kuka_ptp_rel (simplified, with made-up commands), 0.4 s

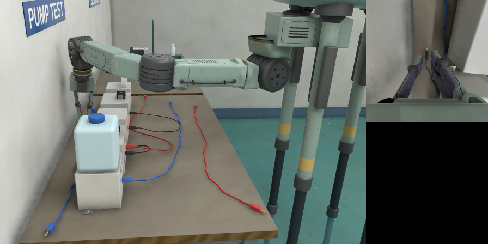R joints -30 93 87 75 86 87 33, 850 -106 65, 7 -10 -99, -98 -20 -5, 20. Torso joints 570. Base. Camera 458 1096 512, 2 -93 -36, -100 -3 2

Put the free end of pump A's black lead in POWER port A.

PTP_REL {A1 -0.27, A2 -0.66, A3 0.46, A4 -0.05, A5 0.39, A6 -0.58, A7 0.87}
